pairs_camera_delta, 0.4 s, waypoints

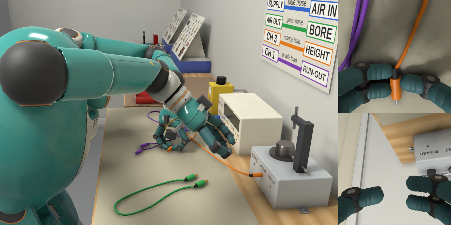R 135 83 769, 72 69 11, 15 -31 94, 23, tips 0 -20 129, 12 20 130, -12 20 130. L 6 124 1171, -2 94 33, 87 18 -47, 7, tips 0 14 130, 12 -10 131, -12 -10 131. Base. Camera 512, 2 -94 -34

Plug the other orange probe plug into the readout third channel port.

R: position x=+0 y=+0 z=+0 grip=+1 thumb thumb_x=+0 thumb_y=+0 thumb_z=+0 index index_x=+0 index_y=+0 index_z=+0 middle middle_x=+0 middle_y=+0 middle_z=+0 | L: position x=+0 y=+1 z=+0 rotation rx=+0.0 ry=+0.0 rz=+0.0 grip=-7 thumb thumb_x=+0 thumb_y=-13 thumb_z=-8 index index_x=+0 index_y=+10 index_z=-6 middle middle_x=+0 middle_y=+11 middle_z=-6
